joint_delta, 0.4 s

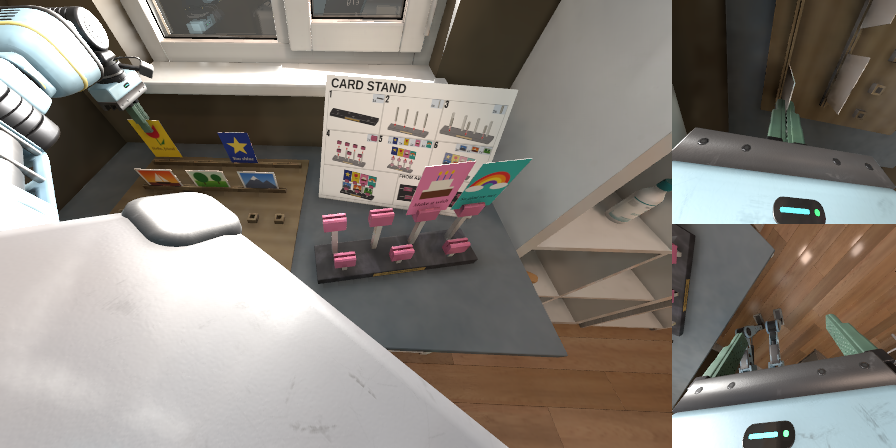R joints 141 62 -79 126 -65 107 -111, 375 -270 287, 1 1 -100, -1 -100 -1, 110. L joints 125 85 -88 40 87 -94 -99, 329 817 139, 1 -1 -100, -81 -59 0, 0. Torso joints 352. Base. Head 38 54. Camera 191 45 483, 46 36 -81, 61 -79 0

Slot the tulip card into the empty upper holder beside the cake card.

L509585540780498441706500 B500500500
